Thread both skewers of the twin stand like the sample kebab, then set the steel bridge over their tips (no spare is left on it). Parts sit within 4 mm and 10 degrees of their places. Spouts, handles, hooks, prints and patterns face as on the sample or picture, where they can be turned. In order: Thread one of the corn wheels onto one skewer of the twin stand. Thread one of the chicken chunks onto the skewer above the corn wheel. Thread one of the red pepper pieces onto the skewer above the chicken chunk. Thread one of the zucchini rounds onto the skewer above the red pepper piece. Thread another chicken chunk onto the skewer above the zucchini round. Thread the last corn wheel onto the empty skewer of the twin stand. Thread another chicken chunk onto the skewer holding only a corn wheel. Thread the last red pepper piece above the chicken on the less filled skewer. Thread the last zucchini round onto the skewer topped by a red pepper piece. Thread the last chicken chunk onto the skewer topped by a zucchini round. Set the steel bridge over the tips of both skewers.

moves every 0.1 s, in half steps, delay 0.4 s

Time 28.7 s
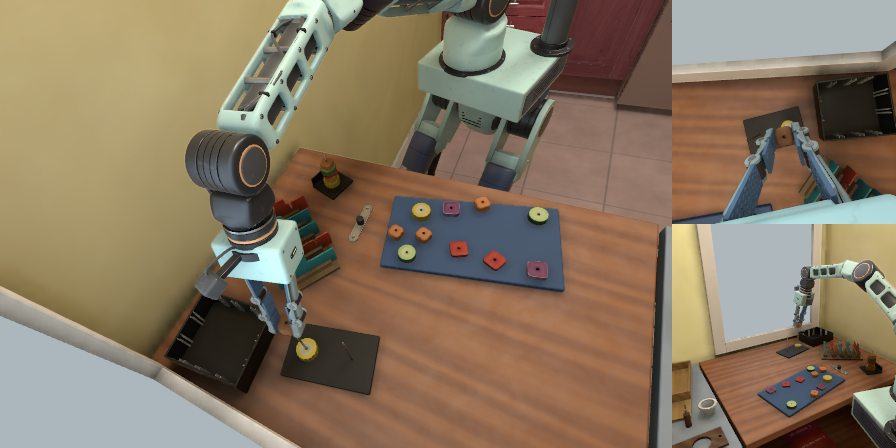C552 R452629302494596473403501523028e495559400

R501508498
R501520498
R503530499
R502532501
R500524500
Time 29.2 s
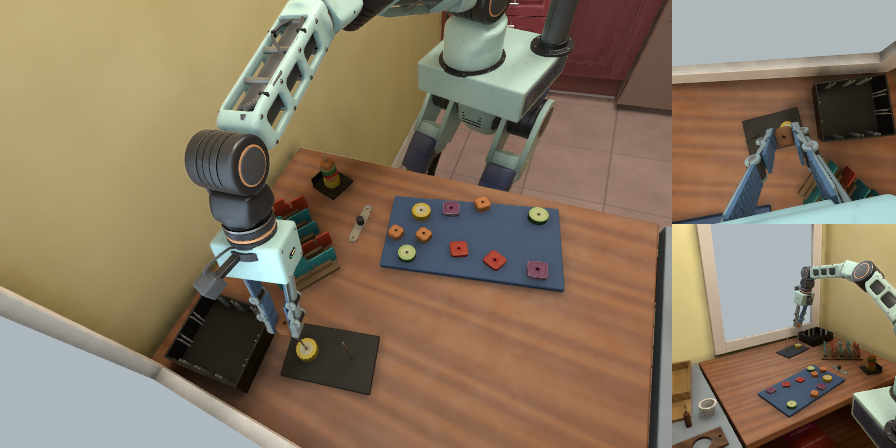C552 R452629302494596473403500523028e495559400

R499518502
R499518502
R502526501
R502540501
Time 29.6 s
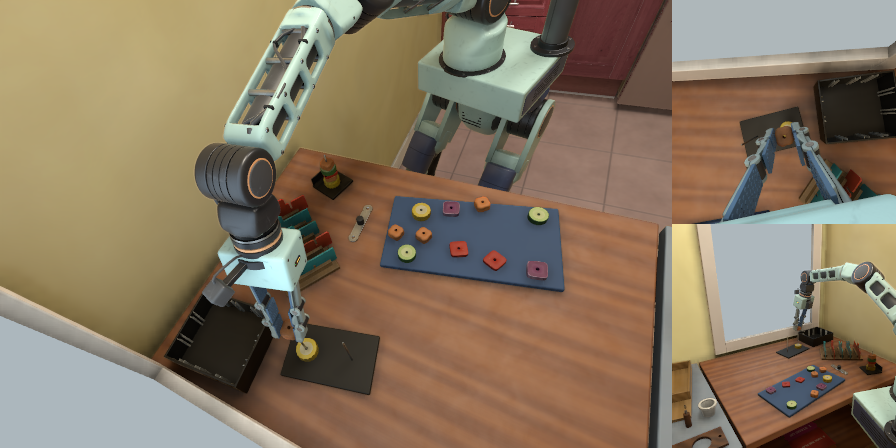C552 R452635302494596473403500523028e494560400

R500558500
R500568500
R502568501
R502558501
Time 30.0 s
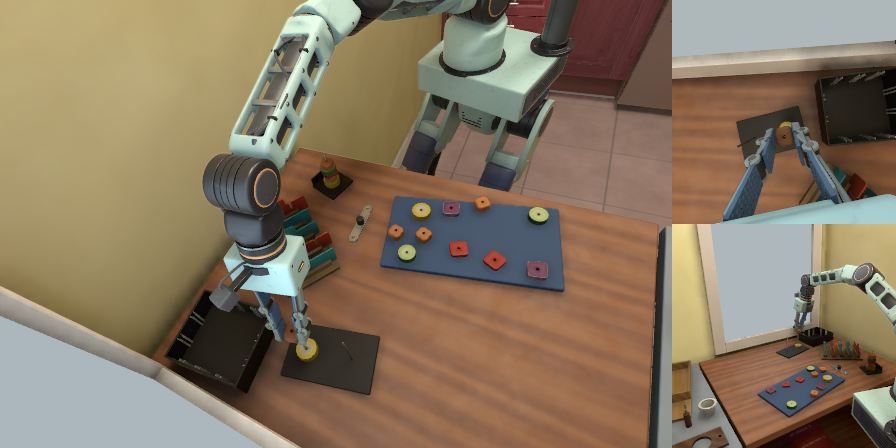C552 R452639302493596473403500523028e493561401

R502548501
R502536501
R502526501
R502516501
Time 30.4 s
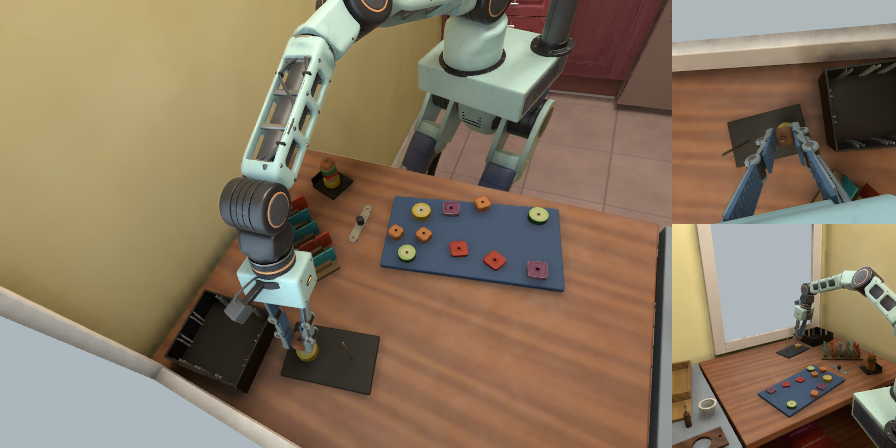C552 R452650302493596472403500523028e492565400

hold
hold
R500504500
R500500500503500499511
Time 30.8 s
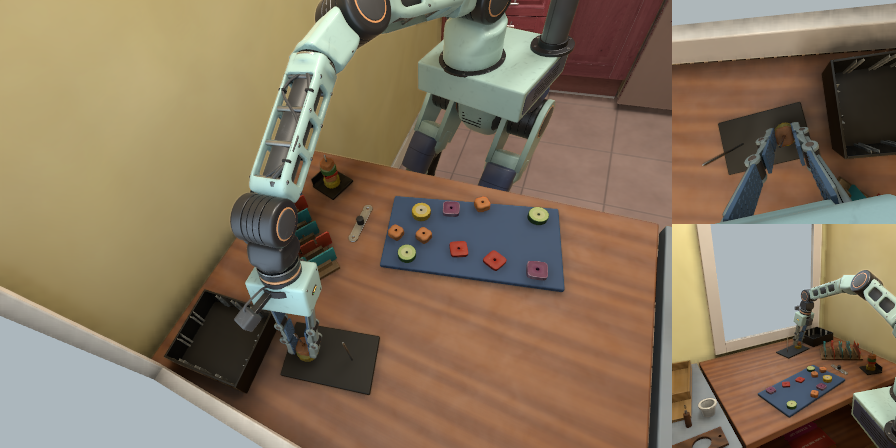C552 R452657302493596472403500523028e491568399

hold
hold
R500498500
hold
hold
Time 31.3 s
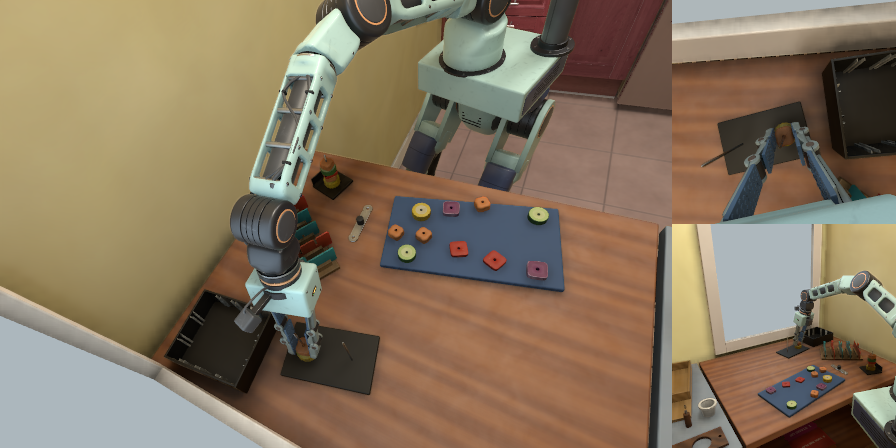C552 R452657302494596473403500523032e491568399

hold
R500490500
R500478500
R500456500
R500440500
